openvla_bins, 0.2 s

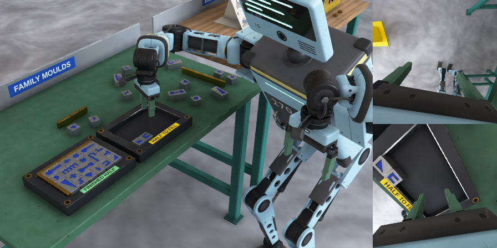R -141 -53 1669, -1 82 57, -52 -49 70, 48. L 296 95 1123, 0 82 57, -60 -46 65, 110. Base. Camera 997, 0 -82 -57

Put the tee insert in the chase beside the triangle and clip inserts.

129 101 165 128 153 146 112 128 128 128 128 128 128 255 128 128 128
